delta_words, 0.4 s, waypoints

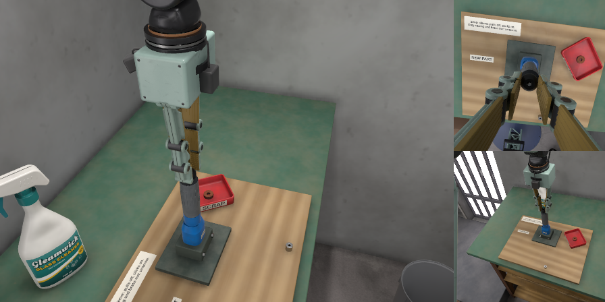R -76 446 524, 0 100 0, 32 0 95, 28. Camera 727, 0 62 78, 100 0 0

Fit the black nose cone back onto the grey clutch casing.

R down 10 tipaway 0 close 5
